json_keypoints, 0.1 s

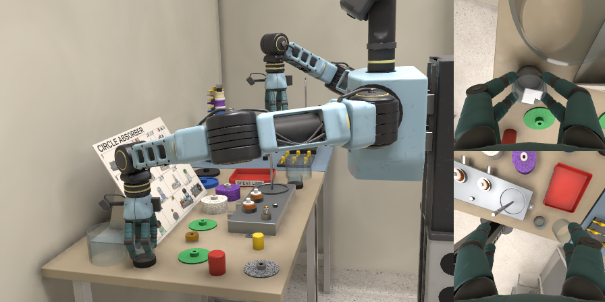R 363 -299 262, 1 0 -100, 34 -94 0, 112, tips 19 -66 131, 19 66 131, -19 66 131, -19 -66 131. L 581 251 39, 1 0 -100, 24 -97 1, 35, tips 19 25 131, 19 -26 131, -19 -25 131, -19 25 131. Base. Camera 77 1169 506, 29 -93 -23, -96 -28 -5
{"right": {"points": [362.0, -298.9, 381.9, 340.4, -236.7, 261.9, 384.9, -360.6, 261.9], "thumb": [18.6, -65.9, 131.1], "index": [18.6, 65.7, 131.2], "middle": [-18.6, 65.7, 131.2], "ring": [-18.6, -65.7, 131.2]}, "left": {"points": [580.2, 251.6, 159.3, 587.3, 224.5, 39.5, 574.5, 277.5, 39.1], "thumb": [18.8, 25.2, 130.8], "index": [18.6, -25.6, 130.8], "middle": [-18.6, -25.3, 131.2], "ring": [-18.6, 25.2, 131.1]}, "base": [0.0, 0.0, 0.000]}

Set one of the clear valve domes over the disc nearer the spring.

{"right": {"points": [361.9, -298.9, 381.9, 340.3, -236.6, 261.9, 384.8, -360.6, 261.9], "thumb": [18.6, -65.8, 131.2]}, "left": {"points": [580.4, 251.4, 161.2, 585.7, 231.9, 41.3, 576.5, 269.7, 41.0], "thumb": [18.8, 17.2, 128.6], "index": [18.6, -12.3, 127.1], "middle": [-18.6, -12.8, 127.9], "ring": [-18.6, 11.6, 127.2]}, "base": [0.1, 0.0, 0.000]}
